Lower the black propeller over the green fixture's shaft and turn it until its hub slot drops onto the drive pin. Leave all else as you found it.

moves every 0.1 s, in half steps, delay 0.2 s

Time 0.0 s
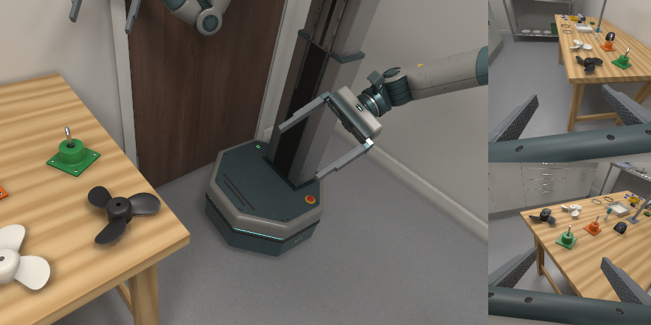C543 R423613481493556417400494505128e487631563 L549630397423548458443478579128e658539401

R500498502 L500498502
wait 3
R502498504
hold
hold
Re500500500 Le492496495
L490500499500508500500
L473504491500518502500
L444510482500530504500
L418512473502542504500
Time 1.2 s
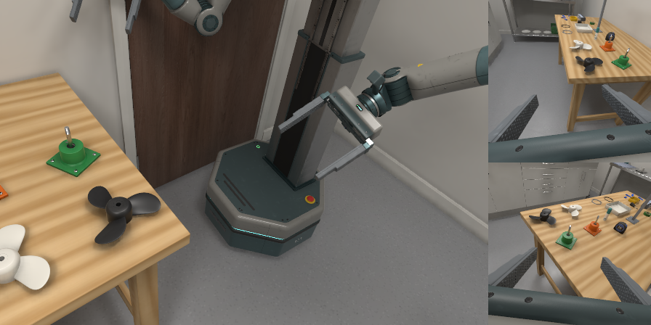C543 R423613482493556417400494505128e487631563 L549630397423548459444478580128e657538400

L405514470502548502500
L399514471504550500500
L398514477504550498500
L399514481504548496500
L413514483505540490500e468632513
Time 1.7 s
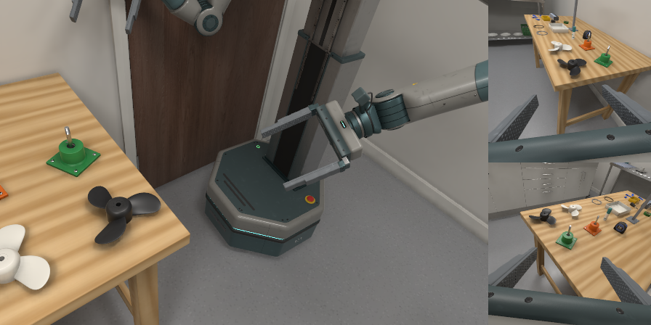C543 R423613482493556417400494505128e487631563 L533633392414547482468476592128e656545400

L425514484508532485500e453616505
L433514487508524479500e438596497
L427516486509512473500e419582487
L419518483510500467500e402570479
L410520478508486461500e384562473
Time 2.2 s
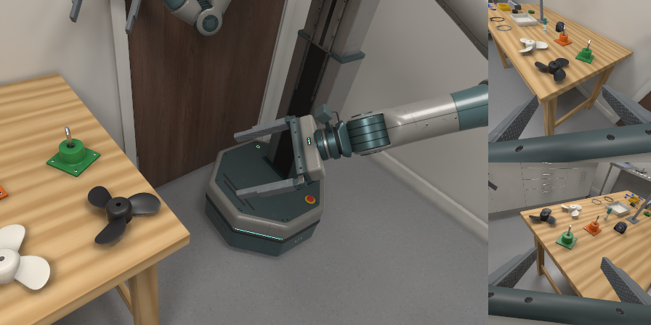C543 R423613482492556417400494505128e487631563 L515636388415552508493473596128e649569402

L404520474506474458500
L401520471502466460500
L398520473502462462500
L398520475500462464500
L398520477500462464500
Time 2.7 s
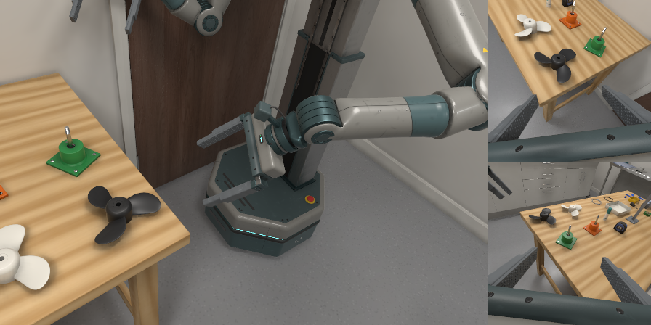C543 R423613482492556417400494505128e487631563 L497641384430572506478471593128e627582398

L398522479500462464500
L399524481500460466500e318510507
L401528483500460466500
L403532486500460466500
L411536488500460466500
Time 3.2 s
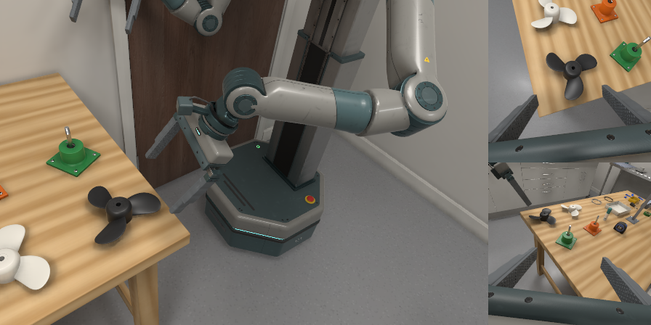C543 R423613482492556417400494505128e487631563 L476646379451587491448479583128e593590398

L423540490500460466500
L444540494499466470500
L466534496499472476500
L486524500498482486500
hold
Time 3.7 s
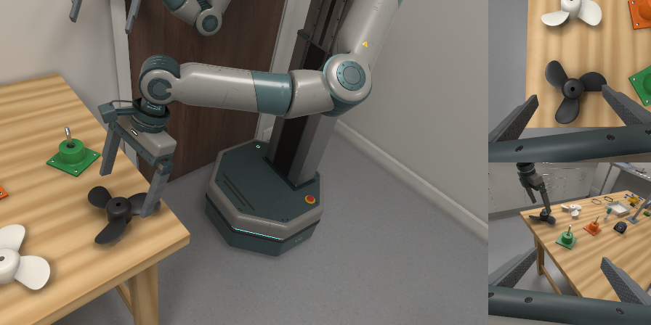C543 R423613482492556417400494505128e487631563 L458653376477595481424494565128e558588406

hold
hold
L500500502500500500500
L500498502
hold
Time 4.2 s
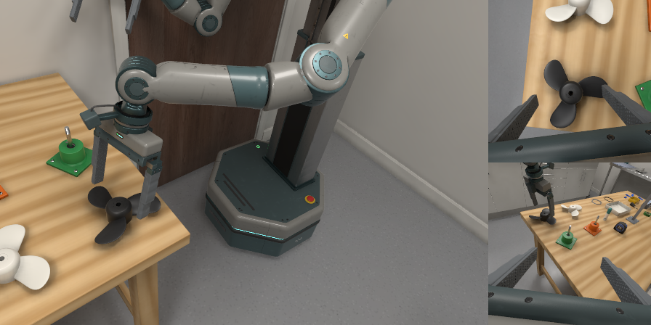C543 R423613482493556417400494505128e487631563 L456656376485597479419500559128e550587409

L502500502500500500460
L503510506500500500460
L505524511500498500461
L505538513
L503544510
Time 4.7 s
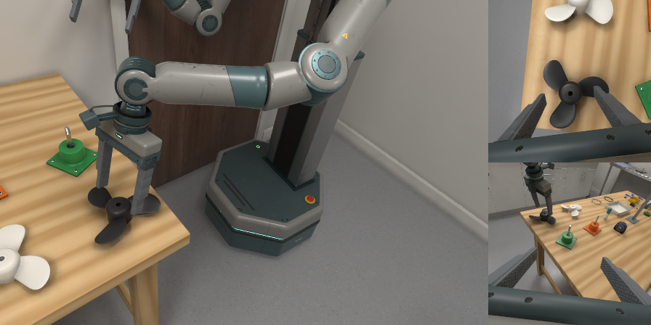C543 R423613482493556417400494505128e487631563 L456657376485597479419500559088e550587409

L501538506
L500526504
L502512502
hold
hold
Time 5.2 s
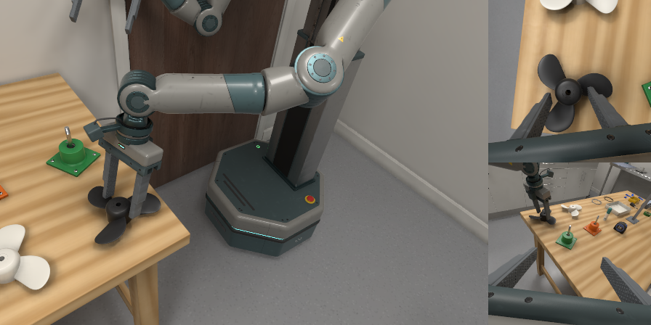C543 R423613482493556417400494505128e487631563 L456665377485597479419500558072e549590412

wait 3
L504496504
L504494504
hold
L502496502
hold
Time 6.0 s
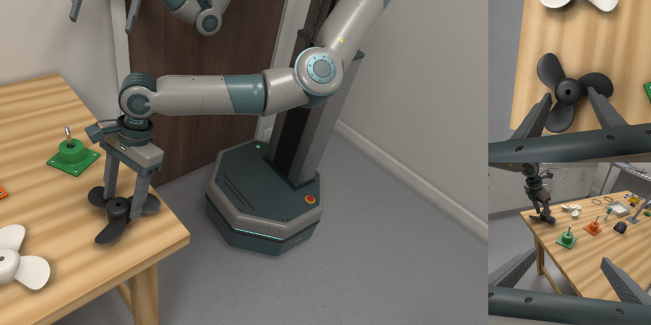C543 R423613482493556417400494505128e487631563 L457665377485597479419500558072e550590412

hold
L500498502500500500496
L500498500
L500498498500500500460
L500498498500500500460
L502498500500500500490
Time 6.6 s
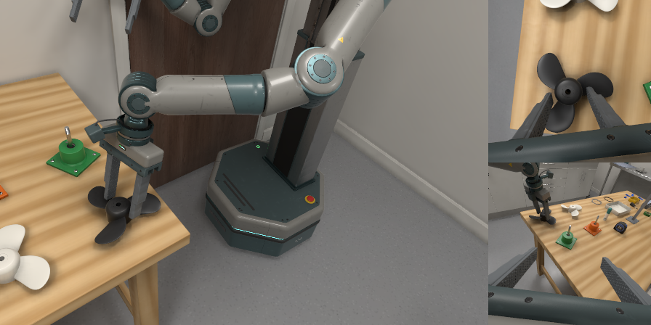C543 R423613482493556417400494505128e487631563 L457665377485597479419500558068e549590412

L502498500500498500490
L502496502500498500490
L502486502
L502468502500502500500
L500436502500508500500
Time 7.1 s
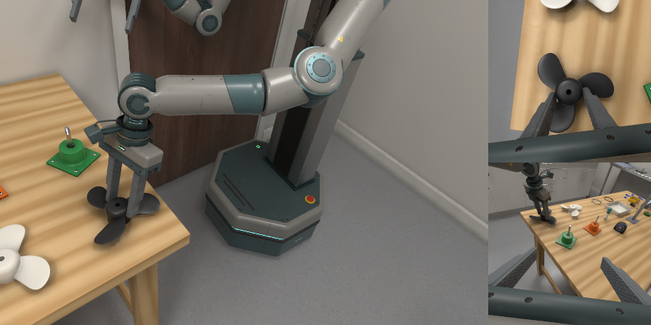C543 R423613482493556417400494505128e487631563 L457665377485597479418500558054e549590412

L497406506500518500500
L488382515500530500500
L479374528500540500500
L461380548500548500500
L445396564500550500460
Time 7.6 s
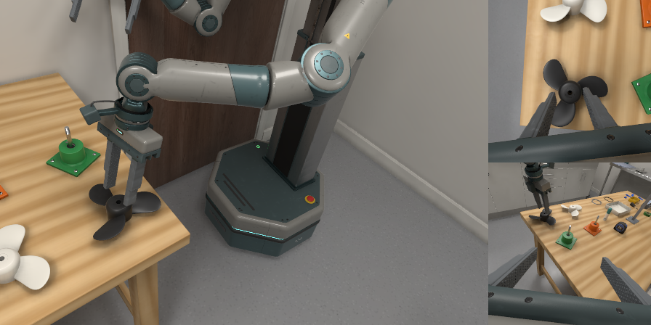C543 R423613482493556417400494505128e487631563 L456653377483597480423500564054e551586408

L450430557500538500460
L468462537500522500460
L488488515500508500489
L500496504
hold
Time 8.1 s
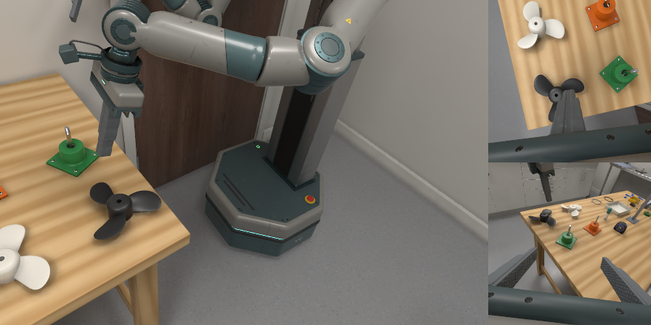C543 R423613482493556417400494505128e487631563 L447635387478596485444500583000e547578406

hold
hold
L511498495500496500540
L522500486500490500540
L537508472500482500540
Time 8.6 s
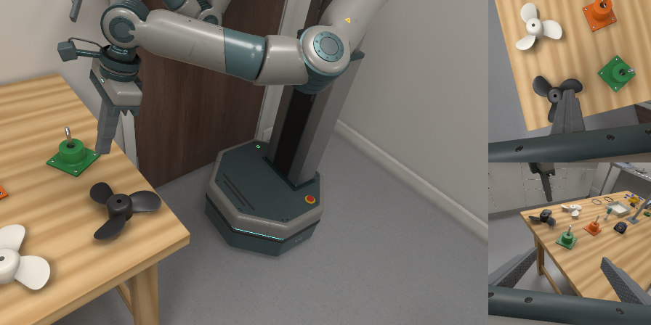C543 R423613482493556417400494505128e487631563 L447634387478596485445500584000e547577406

L548520463500476500539
L546544465500472500500
L535568474500470500500
L522584484500470500500
L513590491500472500500
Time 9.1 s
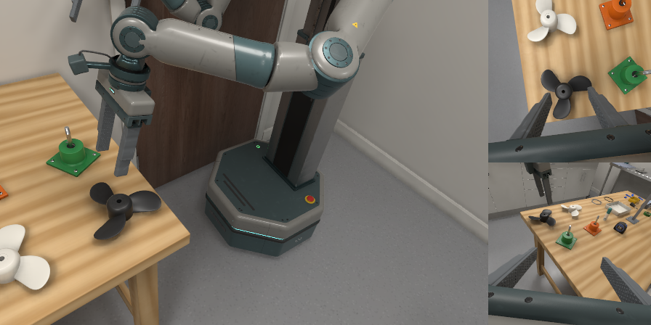C543 R423613482493556417400494505128e487631563 L453637382480596483436500577073e552579404

L508592497500476500500
L506588501500482500500
L504578500
L502562500
L502546502
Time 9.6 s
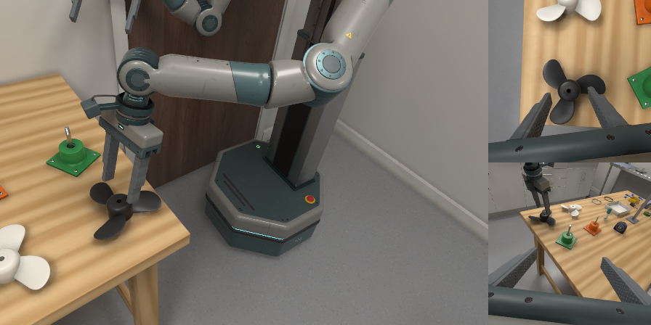C543 R423613482493556417400494505128e487631563 L456656379484597480423500563073e551587408

L502530502
L502514502
hold
hold
L502498502
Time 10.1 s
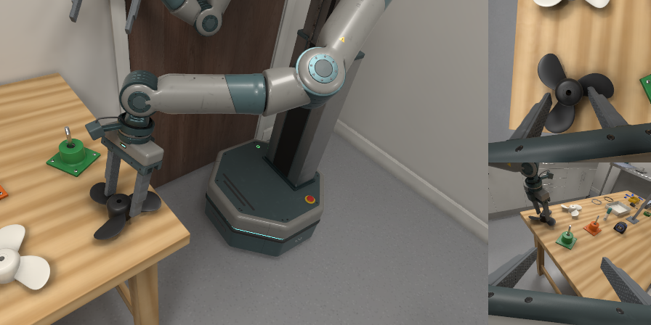C543 R423613482493556417400494505128e487631563 L456666379484597480421500562073e550590411

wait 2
L502498502500498500460
L502498502500498500460
L502498502500500500460
L502498502500500500490
L502498502500500500490
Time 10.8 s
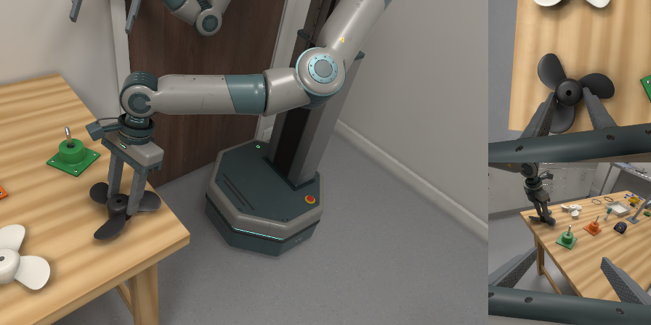C543 R423613482493556417400494505128e487631563 L456666379484597480421500561053e550590411

L502498502500500500490
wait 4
L502484502
L502468502
L500436502500508500500
L498408504500516500500
L489384513500528500500
L479376526500538500500
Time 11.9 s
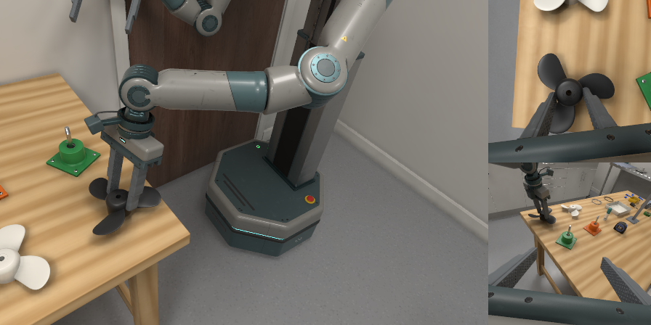C543 R423613482493556417400494505128e487631563 L456661379484597480422500563054e551589410

L459380544500544500500
L443396558500546500500
L425420576500546500500
L414442587500546500500
L407464595500548500500e414480547
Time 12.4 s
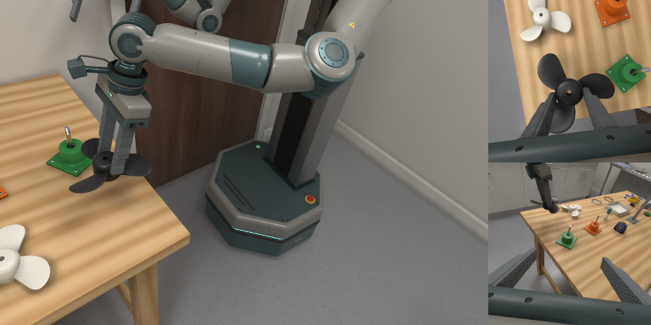C543 R423613482493556417400494505128e487631563 L449638386479597485442500581054e550579405

L405478596500548500500
L405492596500548502500
L408498593500546502500
L421508582500538502500
L436514568500528502500
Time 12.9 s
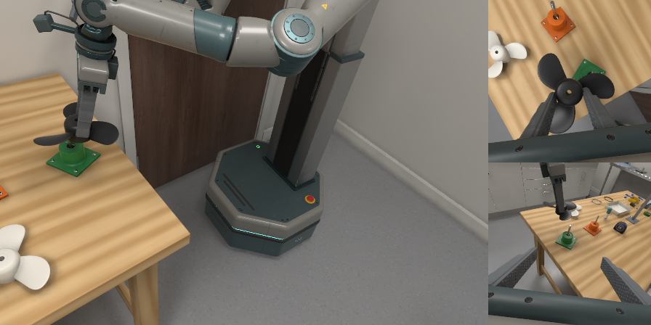C543 R423613482493556417400494505128e487631563 L431633405476597493472500596054e534574413

L459520546500516502500
L477520526
L493512511
L500506504
hold
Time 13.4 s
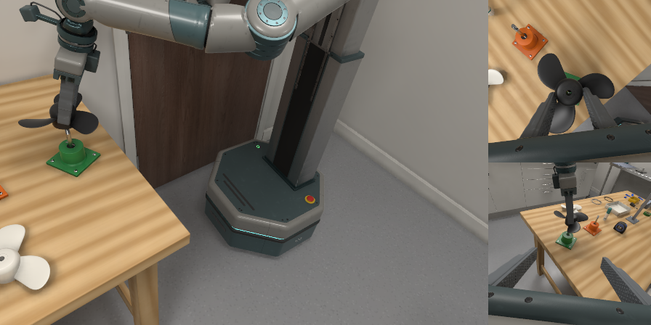C543 R423613482493556417400494505128e487631563 L420636416474597497488500599054e523573423

hold
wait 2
L504500500498500498500
L504504500
L504506500
L504506500
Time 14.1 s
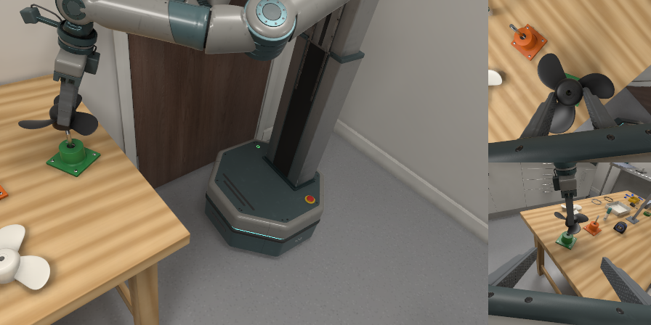C543 R423613482493556417400494505128e487631563 L420637416474597497488500599054e523573424

L504506500
L504506500
L502506500
L502506502
L502508502
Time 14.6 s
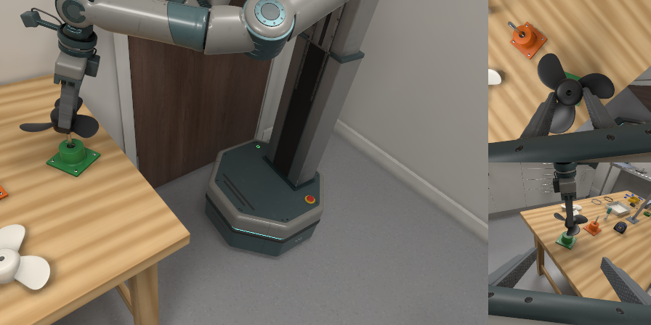C543 R423613482493556417400494505128e487631563 L420639416475597496488501599054e522574425

L504510502
L504516502
L502516504
L502512504
L502510504
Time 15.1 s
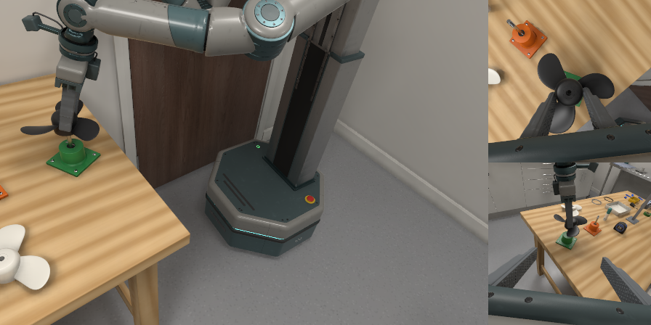C543 R423613482493556417400494505128e487631563 L420641416475597496488501599054e522574425

L502510504
L502512504
L502514504
L502512504
L502512504
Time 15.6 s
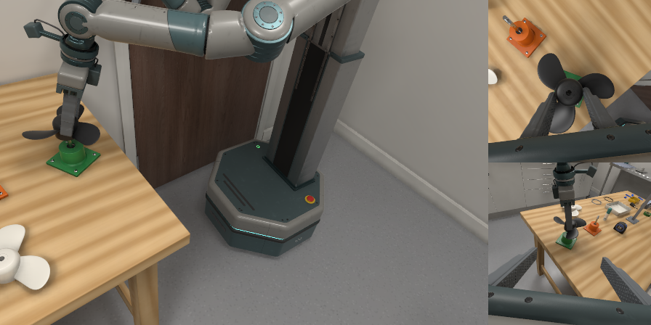C543 R423613482493556417400494505128e487631563 L420644416475597496488501599054e522576426

L502512504
L502512504
L502512504
L502512504
L502512504
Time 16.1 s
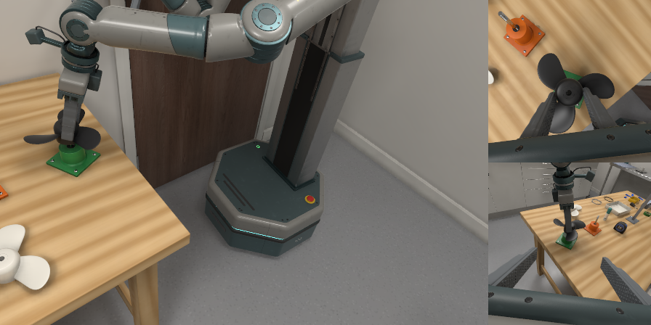C543 R423613482493556417400494505128e487631563 L420647416475597496488501599054e522577427

L502512504
L502512504
L502514504
L502512504
hold
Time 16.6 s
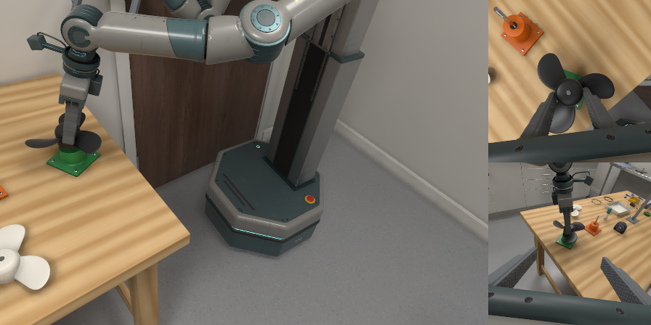C543 R423613482493556417400494505128e487631563 L420650416475597496488501599054e522578428

L502502504
hold
hold
L502500504500496500500
L502500504500490500500
L501502506500478500500
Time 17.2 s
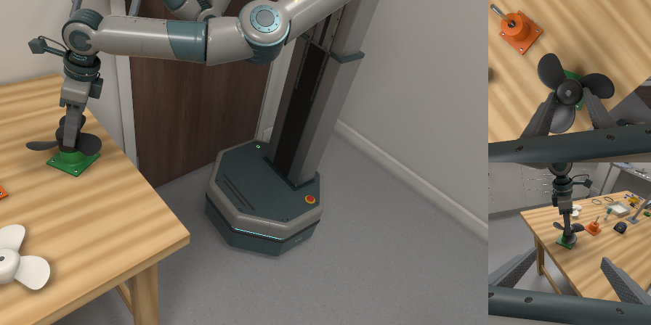C543 R423613482493556417400494505128e487631563 L420652416475597496488501599054e522578428

L501502506500468500500
L501500506500460500500
L501500506500456500500
L501500506500454500500
L501502506500452500500
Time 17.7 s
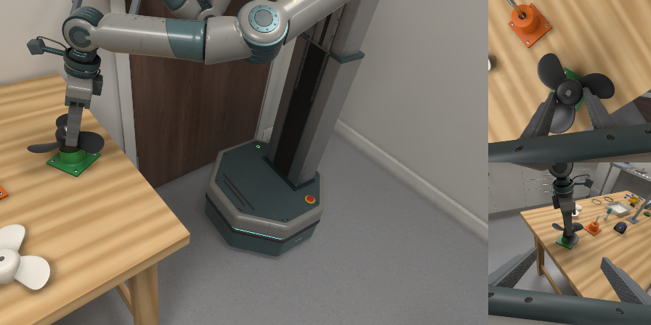C543 R423613482493556417400494505128e487631563 L420652416476597491470501595054e521579429

L499502506500452500500
L499502506500454500500
L499500506500454500500
L499500506500454500500
L500502504500454500500
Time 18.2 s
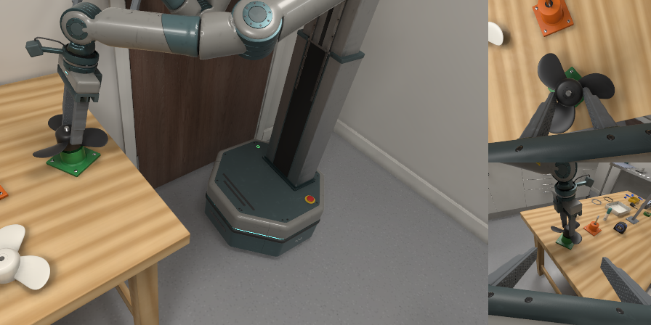C543 R423613482493556417400494505128e487631563 L420652416480597484441501580054e518579433

L500502504502454502500
L500504504502452502500
L500502504500452502500
L500504504500452500500
L500504504500454500500
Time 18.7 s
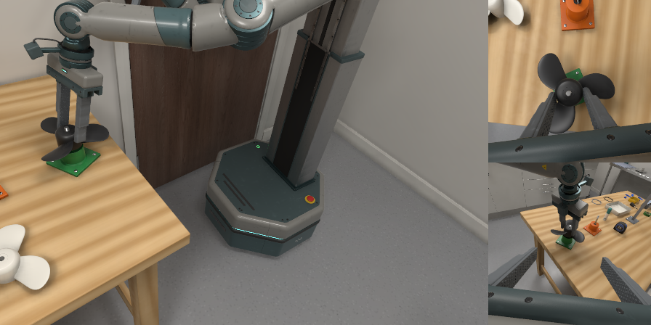C543 R423613482493556417400494505128e487631563 L419652417486597478418501557054e514577439

L500502504502454500500
L500504504500456502500
L502504504500460502500
L504504504500472502500
hold
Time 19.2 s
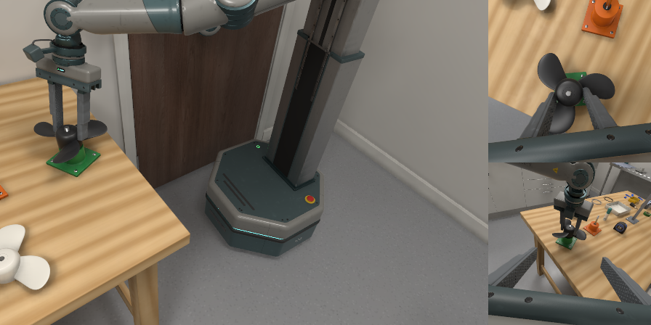C543 R423613482493556417400494505128e487631563 L419652417494597475404501528054e506571449

hold
hold
hold
L506492503
hold
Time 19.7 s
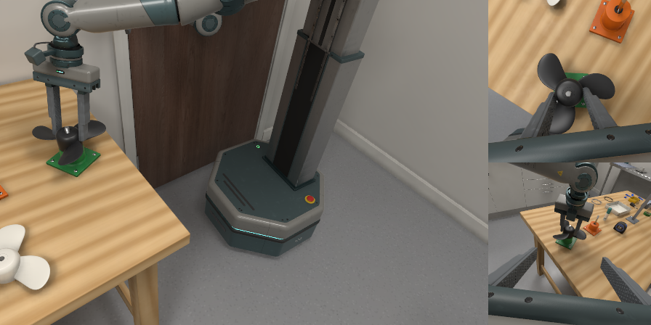C543 R423613482493556417400494505128e487631563 L419654417496597475402501519054e501567456

hold
L508494503
hold
hold
L508496503500500500500
L508494503
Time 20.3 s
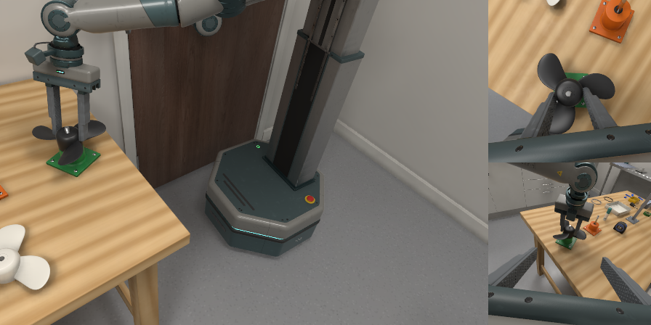C543 R423613482493556417400494505128e487631563 L419654417496597475402501519054e502568455

hold
hold
hold
L508494503500500502524
hold
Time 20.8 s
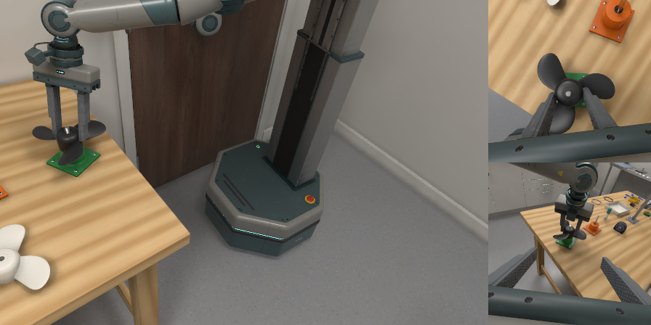C543 R423613482493556417400494505128e487631563 L419654417496597475402501519054e501567457

hold
hold
L510496501500500500500
L508486501
L506472503500500500532
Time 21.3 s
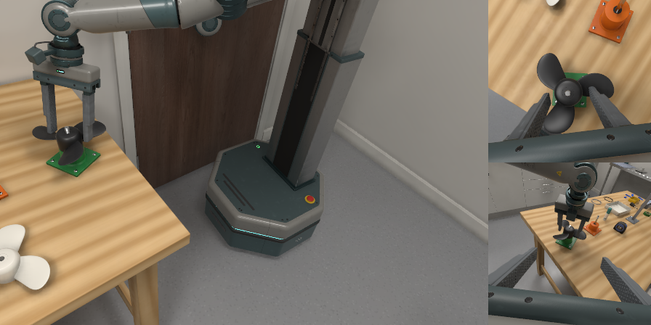C543 R423613482493556417400494505128e487631563 L418654417496597475402501519078e503568454

L504440502
L506410503
L513394505
L527400509500500504500
L537412514499500506500
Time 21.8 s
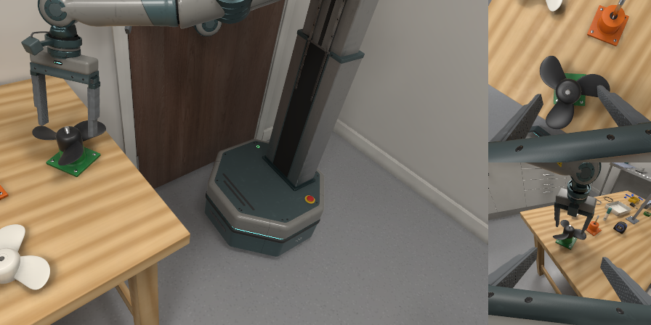C543 R423613482493556417400494505128e487631563 L418646417496597474402501519110e505568449

L543426515497500508500
L543442515497500510500
L541460514497500510500e546510445
L529480511497500508500e530504461
hold
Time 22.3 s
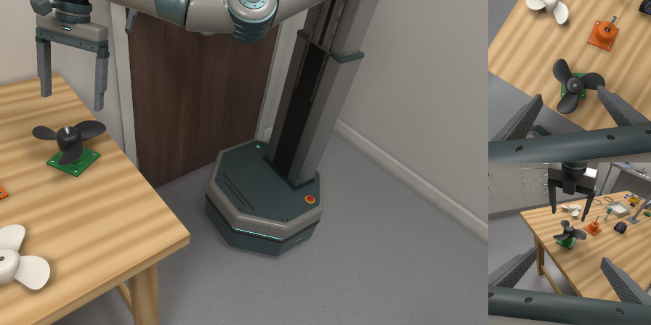C543 R423613482493556417400494505128e487631563 L424629419491596473402496519110e515571432

L508498505
hold
hold
hold
hold
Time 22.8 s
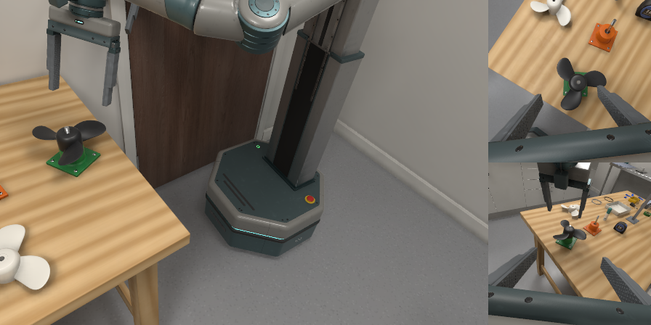C543 R423613482493556417400494505128e487632563 L427627421488595471402493519110e519571427

hold
hold
hold
hold
hold
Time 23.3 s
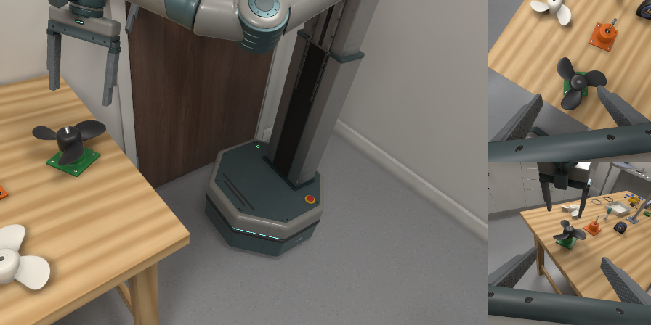C543 R423613482493556417400494505128e487632563 L427627421488595472402493519110e519571427

hold
hold
hold
hold
hold
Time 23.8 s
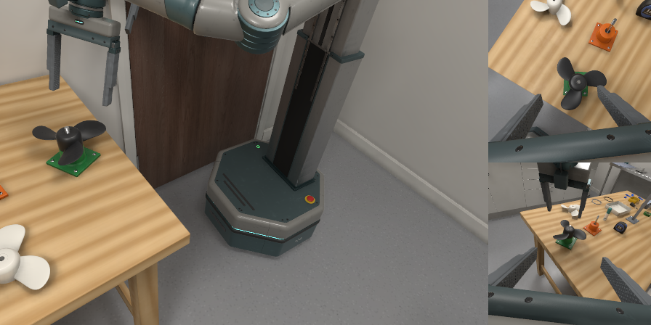C543 R423613482493556417400494505128e487632563 L427627421488595472402493519110e519571427

done
